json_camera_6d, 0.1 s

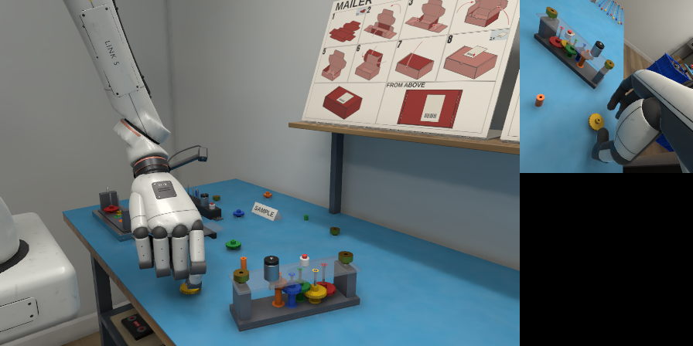R -132 190 661, 4 98 19, 47 15 -87, 26, tips 24 33 155, 24 100 156, 9 62 105, -14 58 94, -31 56 85. Base. Camera 361, -1 -97 -23
{"arm": {"position": [-0.132, 0.190, 0.661], "rotation": [0.880, -0.123, 0.458, 0.473, 0.152, -0.868], "gripper": 0.026, "thumb": [0.024, 0.033, 0.155], "index": [0.024, 0.100, 0.156], "middle": [0.009, 0.062, 0.105], "ring": [-0.014, 0.058, 0.094], "little": [-0.031, 0.056, 0.085]}, "base": [0.000, 0.000, 0.000]}

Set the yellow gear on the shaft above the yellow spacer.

{"arm": {"position": [-0.131, 0.194, 0.663], "rotation": [0.880, -0.123, 0.458, 0.473, 0.152, -0.868], "gripper": 0.026, "thumb": [0.023, 0.033, 0.155], "index": [0.024, 0.100, 0.157], "middle": [0.009, 0.062, 0.105], "ring": [-0.014, 0.058, 0.094], "little": [-0.030, 0.055, 0.084]}, "base": [0.000, 0.000, 0.000]}
